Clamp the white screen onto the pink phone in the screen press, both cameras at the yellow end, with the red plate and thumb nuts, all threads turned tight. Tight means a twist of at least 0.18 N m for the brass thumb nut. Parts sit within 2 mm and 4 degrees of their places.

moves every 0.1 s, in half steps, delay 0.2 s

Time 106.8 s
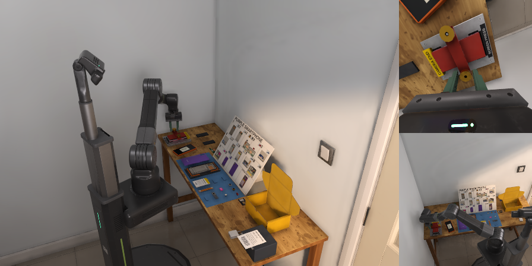C530 R458790768500600500402500478034e439680693

R499498499500388500500
R500498497500388500500
R500498497500386500500
R500496497501386501485
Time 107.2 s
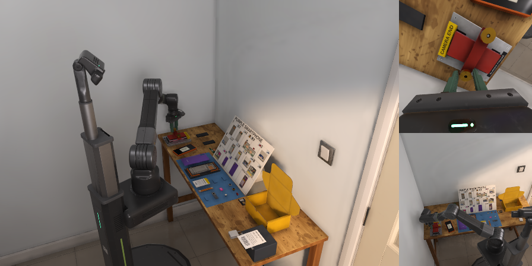C530 R458790768500600500451500413034e439680693

R500496497501388501500
R500498497500396500500
R500498497501434499500
R499498499501474499500
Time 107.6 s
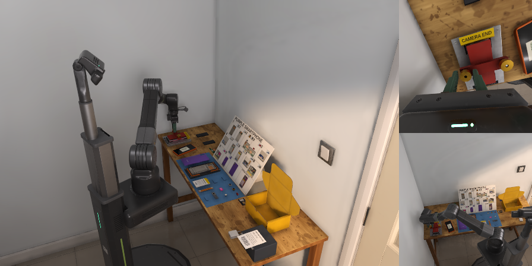C530 R459789768500600500541500409026e439680693

hold
R499498499500500500500
hold
hold
